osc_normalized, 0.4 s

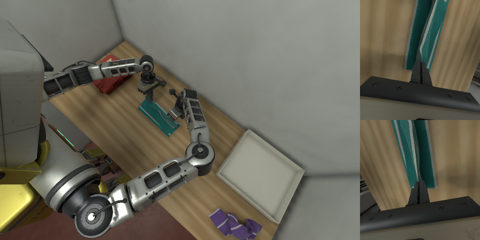R 461 -123 853, -29 14 -95, 95 -3 -30, 2. L 470 46 850, -27 -23 -93, -96 4 27, 2. Base. Camera 216 -298 1653, 31 17 -94, 64 -77 8

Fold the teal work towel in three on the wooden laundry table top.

[0.059, -0.008, -0.159, 0.011, 0.120, 0.002, 0.93, 0.055, -0.007, -0.151, 0.012, 0.133, 0.010, 0.93, 0.000, 0.000, 0.000]
